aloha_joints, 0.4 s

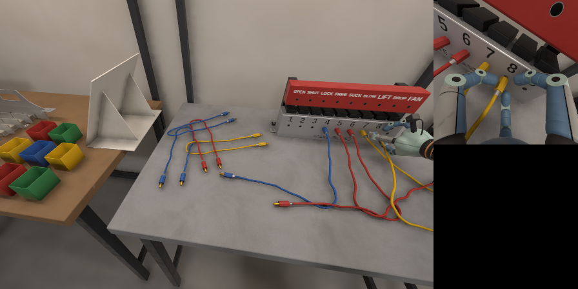R joints 38 30 81 95 51 -17, 679 -286 925, 90 22 -38, 21 -97 -9, 30, tips 0 -23 133, 20 11 132, -20 11 133. Torso joints 66. Base. Camera 92 222 1318, 75 11 -66, 14 -99 0
[0.664, 0.520, 1.406, 1.658, 0.883, -0.289, 0.21, 0.000, -0.023, 0.133, 0.020, 0.011, 0.132, -0.020, 0.011, 0.133, 0.066, 0.000, 0.000, 0.000]

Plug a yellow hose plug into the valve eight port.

[0.680, 0.482, 1.512, 1.704, 0.905, -0.372, 0.10, 0.000, -0.016, 0.133, 0.013, 0.007, 0.132, -0.013, 0.007, 0.133, 0.066, 0.000, 0.000, 0.000]
